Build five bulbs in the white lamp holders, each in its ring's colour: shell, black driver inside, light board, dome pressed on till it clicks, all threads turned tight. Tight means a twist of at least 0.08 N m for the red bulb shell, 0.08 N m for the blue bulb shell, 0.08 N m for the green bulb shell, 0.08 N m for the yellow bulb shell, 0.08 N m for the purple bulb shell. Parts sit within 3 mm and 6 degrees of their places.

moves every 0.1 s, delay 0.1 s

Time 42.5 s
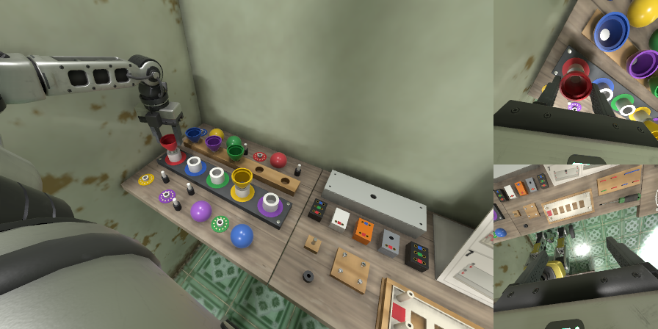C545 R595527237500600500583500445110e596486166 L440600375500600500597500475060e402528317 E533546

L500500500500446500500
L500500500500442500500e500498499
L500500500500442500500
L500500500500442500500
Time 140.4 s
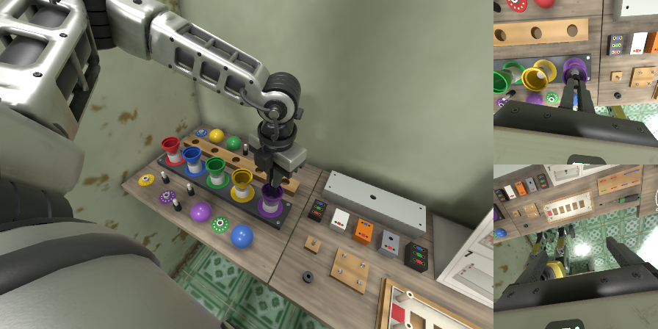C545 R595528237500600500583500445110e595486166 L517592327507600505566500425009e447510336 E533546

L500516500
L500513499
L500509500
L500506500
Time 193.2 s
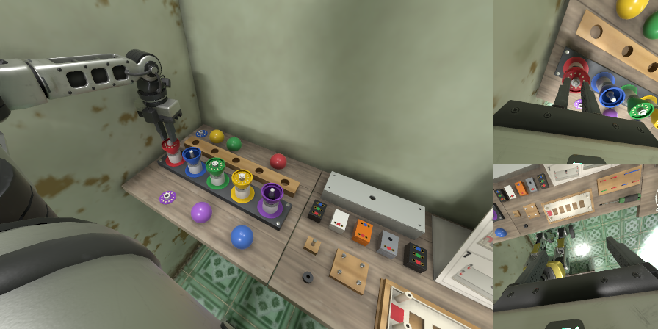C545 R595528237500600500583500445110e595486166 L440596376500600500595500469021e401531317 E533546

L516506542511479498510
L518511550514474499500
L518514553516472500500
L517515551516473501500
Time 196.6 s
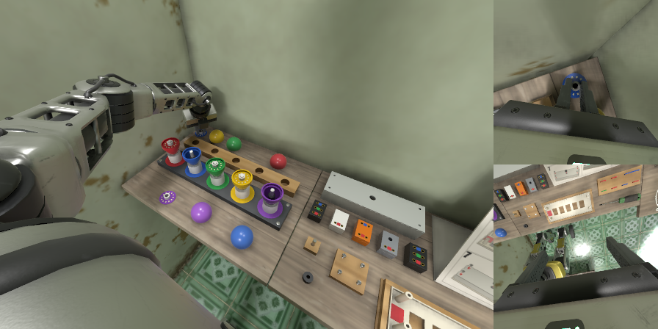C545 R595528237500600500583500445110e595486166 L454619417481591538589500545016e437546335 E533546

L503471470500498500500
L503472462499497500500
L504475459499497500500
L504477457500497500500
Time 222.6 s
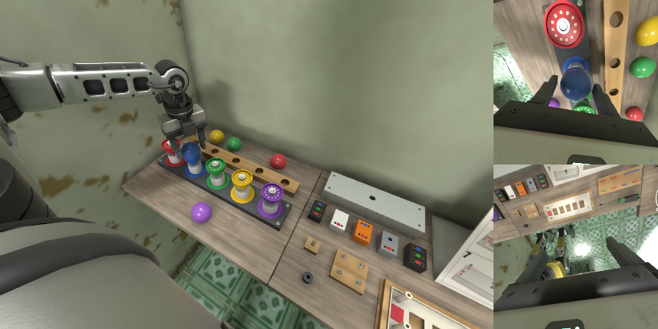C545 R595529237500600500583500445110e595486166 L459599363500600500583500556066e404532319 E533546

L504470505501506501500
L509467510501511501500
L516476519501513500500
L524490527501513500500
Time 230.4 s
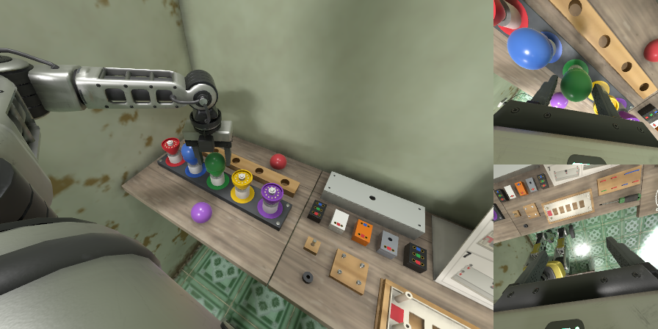C545 R595529237500600500583500445110e595486166 L478599352501600506600500494066e411533325 E533546

L500482499
L499475496
L497475491
L494485480499500500500
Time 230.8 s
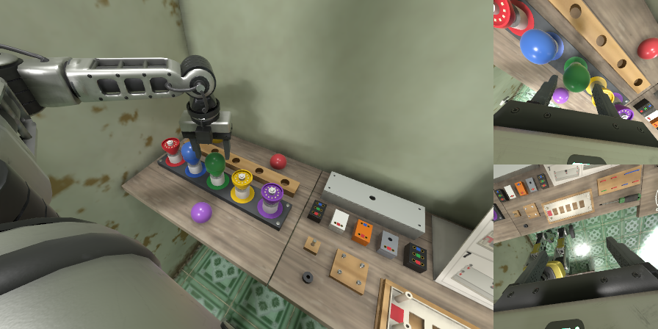C545 R595529237500600500583500445110e595486166 L478591350501600507600499494066e410531324 E533546

L490499470498500501503
L488512464497500501500
L488521462497500500500
L488528464498500500500
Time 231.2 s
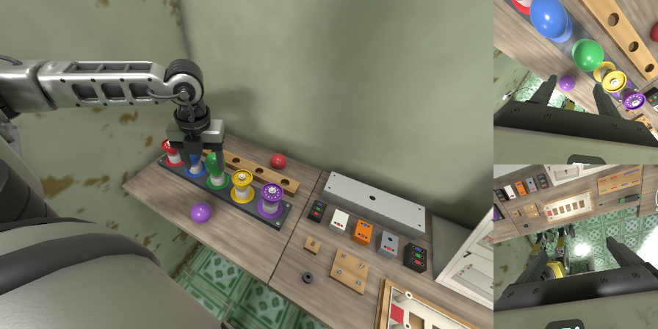C545 R595529237500600500583500445110e595486166 L474592337500600504600500494069e404531320 E533546

L490531469498500500500
L493529479497500500500
L496525488
L498519494
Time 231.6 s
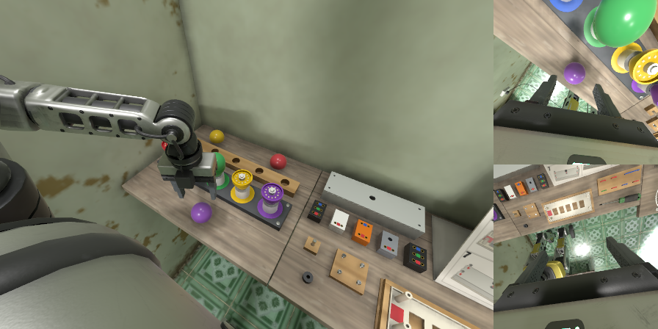C545 R595529237500600500583500445110e595486166 L470604326500600500600500494069e400532315 E533546

L499512497
L500506500
hold
hold
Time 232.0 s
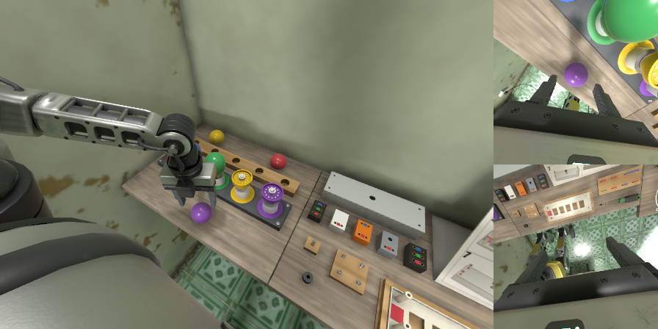C545 R595529237500600500583500445110e595486166 L469609325500600500600500494069e401534316 E533546

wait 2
L500506499
L499514499
L499520499
L500521499
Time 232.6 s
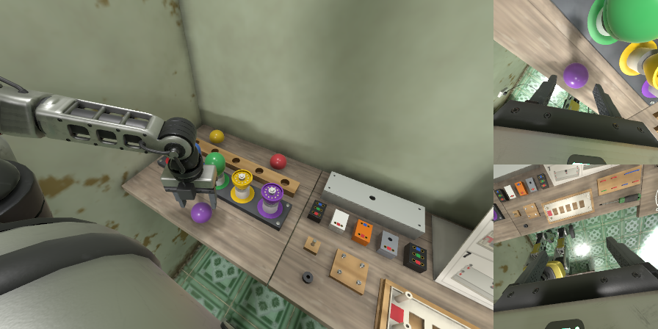C545 R595529237500600500583500445110e595486166 L469612324500600500600500494069e401534316 E533546

L500518500
L500515500
L500510500
L500505500
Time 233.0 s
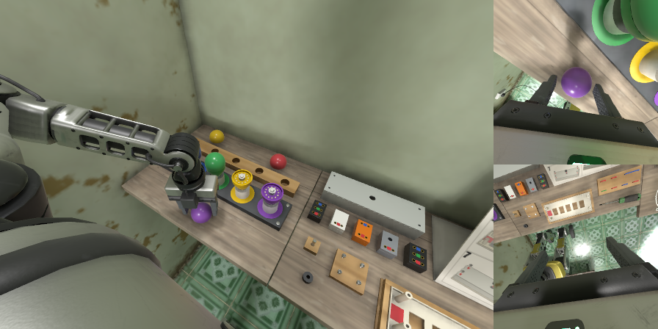C545 R595529237500600500583500445110e595486166 L469620324500600500600500494069e403537318 E533546

L500502500
L500501500
hold
L500500500500500500478
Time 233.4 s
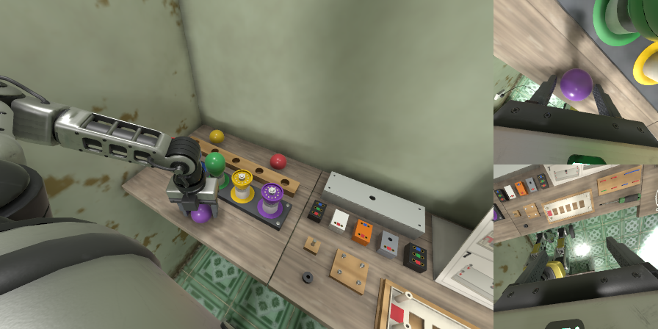C545 R595529237500600500583500445110e595486166 L469622324500600500600500494069e403537318 E533546

hold
hold
hold
hold
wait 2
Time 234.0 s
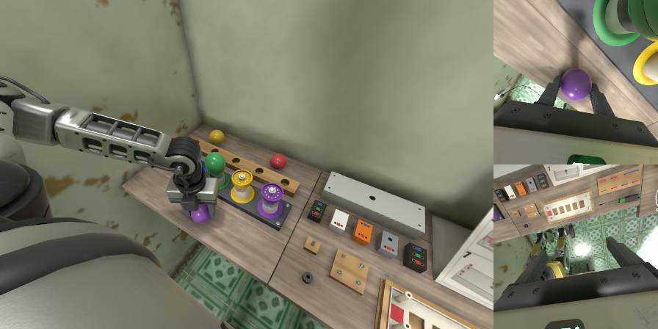C545 R595529237500600500583500445110e595486166 L469622324500600500600500494053e404537318 E533546

hold
L500491500
L501480500
L504467500
L508459501
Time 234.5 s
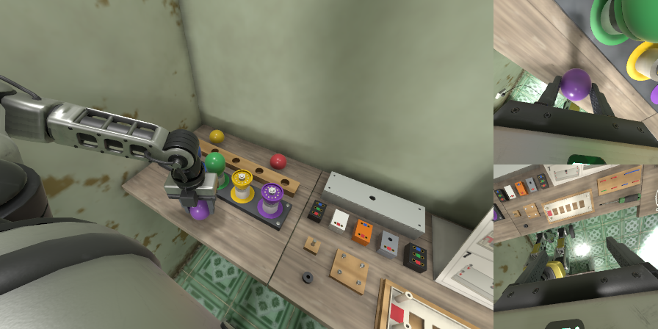C545 R595529237500600500583500445110e595486166 L470616324500600500600500494053e402536317 E533546

L516458501e507492508
L526462502e518494518
L537473503e531499527
L544484503e541502531
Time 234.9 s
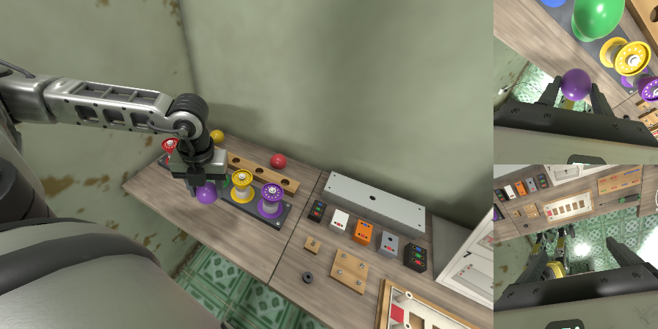C545 R595528237500600500583500445110e595486166 L478598325500600501600500494053e405533320 E533546

L548491503e546502530
L549493503e548502526
L548495503e548501521
L545497502e546501516
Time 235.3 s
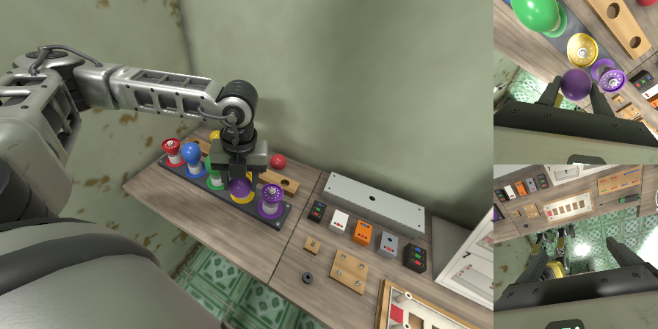C545 R595529237500600500583500445110e596486166 L499594326500600500600500494053e425534333 E533546

L538498502e538499511
L530501502e529500507
L520503502e520504503
L510505501e510504501
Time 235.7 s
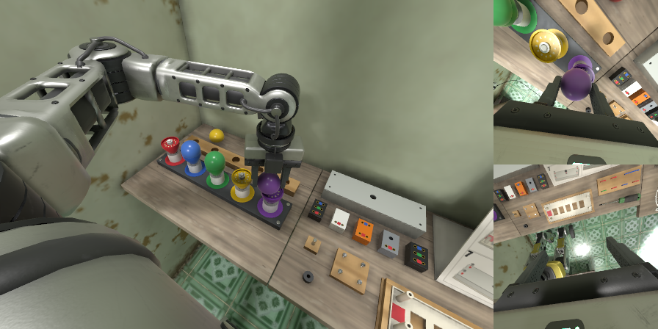C545 R595527237500600500583500445110e595486166 L515593327500600500600500494053e443532338 E533546

L503504500
hold
L500500500
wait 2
L500506500500500500490
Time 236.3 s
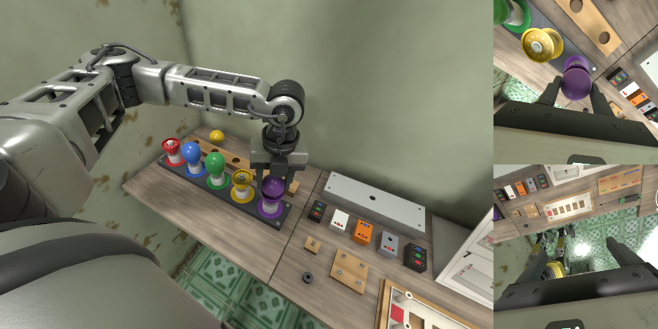C545 R595529237500600500583500445110e595486166 L516595327500600500600500494053e445535338 E533546

L500512501
L500515501
L500515500
L499513501
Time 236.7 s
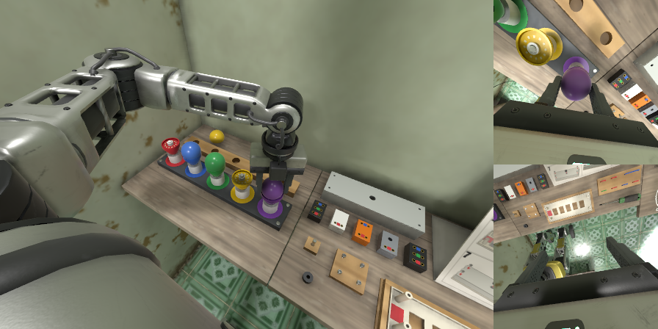C545 R595529237500600500583500445110e595486166 L516599327500600500600500494052e446536338 E533546

L499515501
L499516500
hold
hold
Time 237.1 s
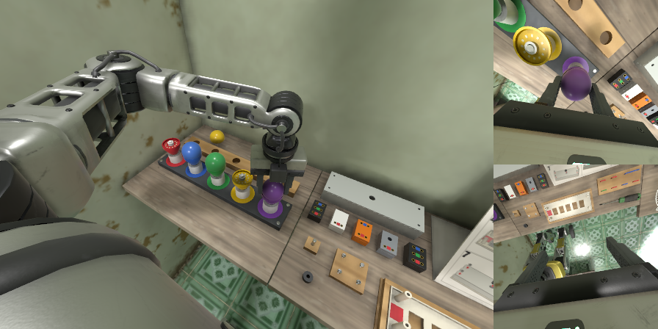C545 R595529237500600500583500445110e596486166 L517600328501600501600499494052e446537339 E533546

L499511501
L499507501
L499503501
L499499501
hold
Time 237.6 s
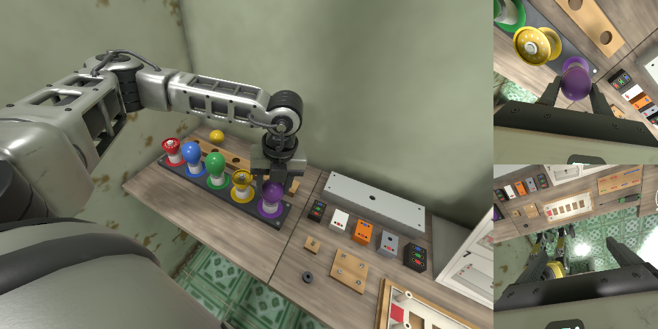C545 R595529237500600500583500445110e595486166 L517599327501600501600500494052e446537339 E533546

hold
hold
hold
L499499501499500501514
hold
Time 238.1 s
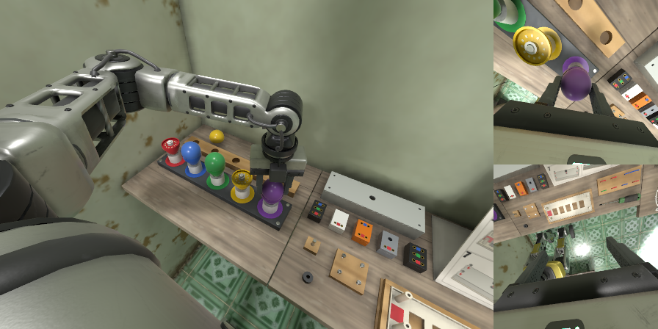C545 R595528237500600500583500445110e595486166 L516599327501600500600499494052e445537338 E533546

hold
L500499500
hold
hold
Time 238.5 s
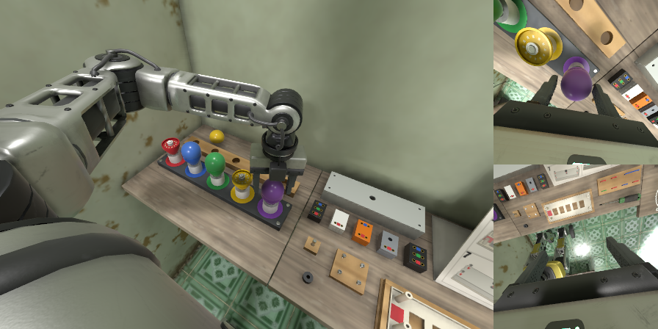C545 R595529237500600500583500445110e595486166 L516599327500600500600500494066e445537338 E533546

hold
L500491500
L501481502501501500500
L502474508501504500500
L504473517501506500500
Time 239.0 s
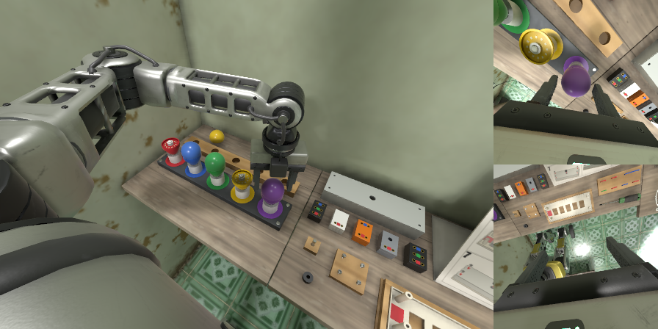C545 R595529237500600500583500445110e595486166 L516595327500600500600500493066e445535338 E533546

L507484529501507500500
L509498538501509500500
L510510543502509499500
L510517543502509499503
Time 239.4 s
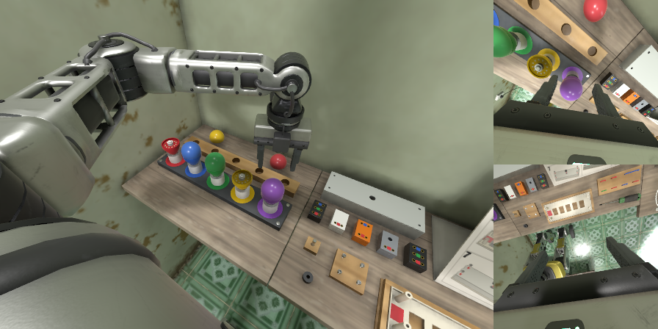C545 R595529237500600500583500445110e595486166 L519588339500600502598500482066e447532339 E533546

L510522542502510500500
L510525541502510500500
L509526540502509499500
L509525538502508499500
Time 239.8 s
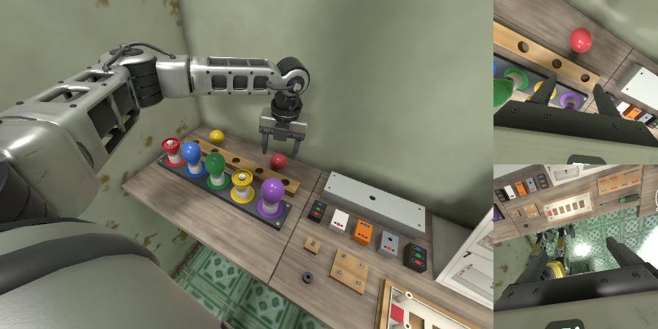C545 R595529237500600500583500445110e595486166 L524597358501600504595500468069e453536339 E533546

L508522531502507499500
L506519524502506499500
L504515515502504499500
L502510507501503500500
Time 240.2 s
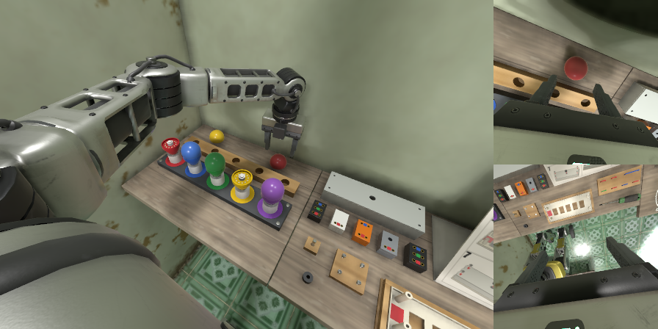C545 R595529237500600500583500445110e595486166 L527606371503600505591500458069e461540338 E533546

L501505503
hold
hold
hold
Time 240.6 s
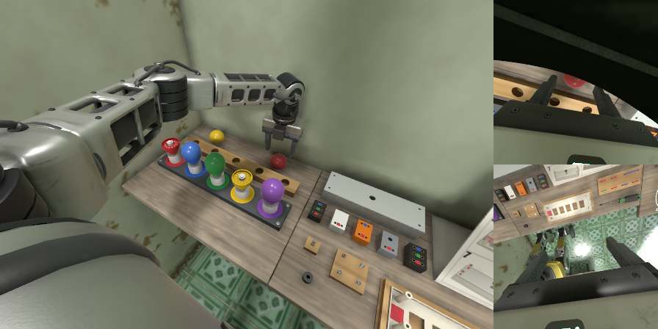C545 R595529237500600500583500445110e595486166 L528609373503600506590500456069e463541338 E533546

hold
L500507500
L500514500
L500519500
L500521501
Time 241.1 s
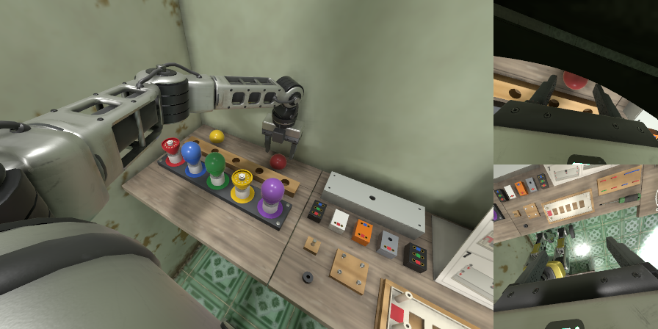C545 R595529237500600500583500445110e595486166 L528612373503600506590500456069e463543338 E533546

L499519500
L500515500
L500510500
L500506500
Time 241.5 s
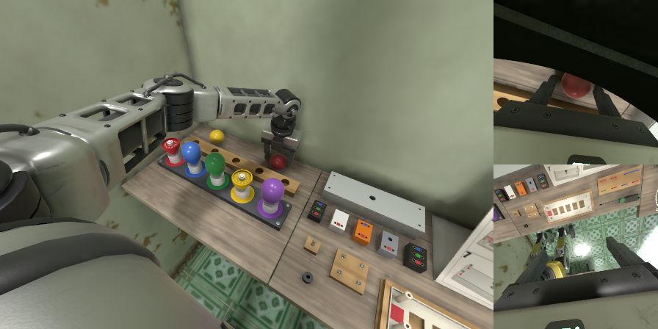C545 R595529237500600500583500445110e595486166 L527620374503600506590500456069e465546337 E533546

hold
hold
L500500500500500500478
hold
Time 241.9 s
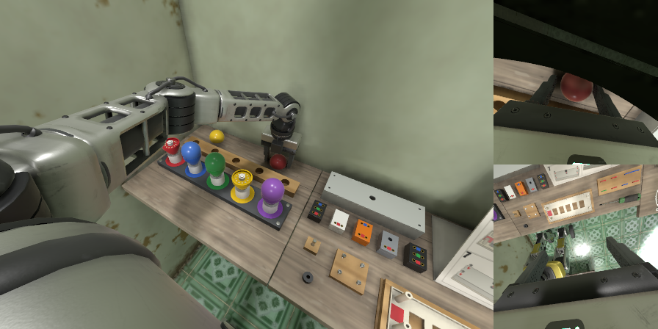C545 R595529237500600500583500445110e595486166 L527621374503600506590500456069e465547336 E533546

hold
hold
hold
hold
L499489500
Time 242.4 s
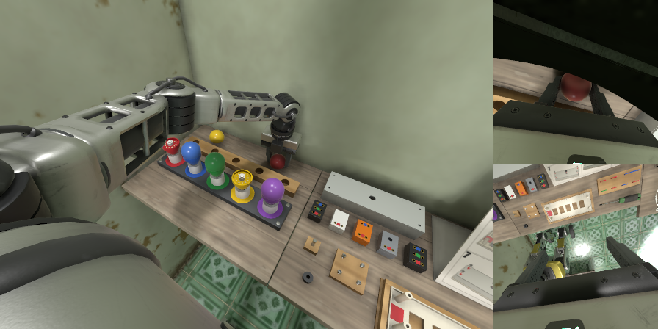C545 R595529237500600500583500445110e595486166 L527621374503600506590500456053e465547336 E533546

L496478500500499500500
L486467501
L473463500500498500500
L463465500
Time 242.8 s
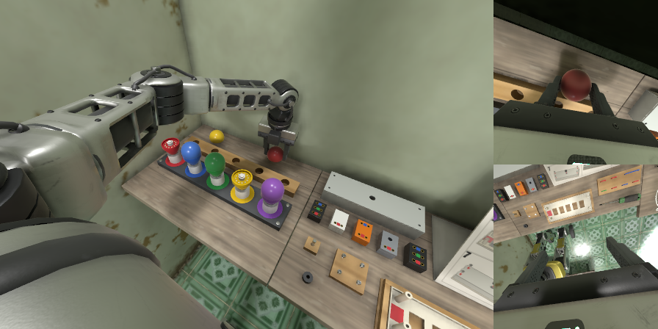C545 R595529237500600500583500445110e595486166 L523611374503600507590500457053e460543338 E533546

L457471500499498500500e455481499
L454475501499498500500
L452479501499498500500
L451481501500498500500
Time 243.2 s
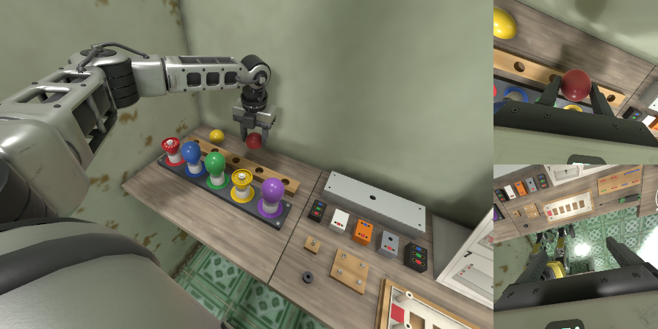C545 R595528237500600500583500445110e595486166 L504598374503600506592500460053e441535338 E533546

L450483500500498501500
L449484500500498501500
L450485501500498500500
L450485501499498500500
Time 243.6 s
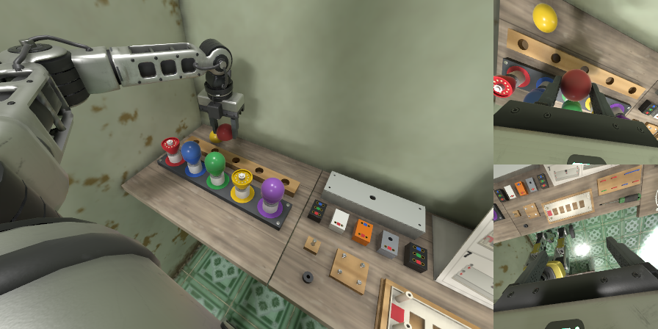C545 R595528237500600500583500445110e595486166 L482590374503600507593500463053e423531332 E533546

L450486501499498500500
L449488501
L448491501500498501500
L449499500500498501500
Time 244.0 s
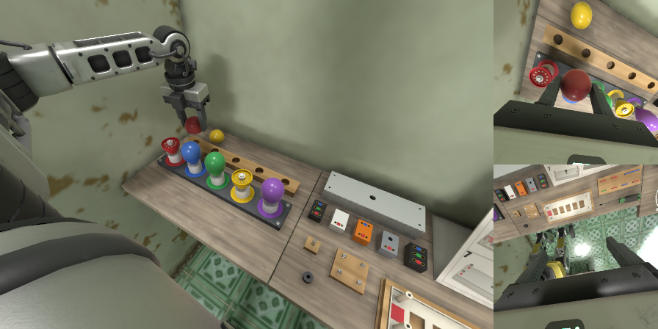C545 R595528237500600500583500445110e595486166 L460585375503600506594499465053e408530323 E533546

L452508500500498500500
L464518501500498500500
L478524501
L490521500
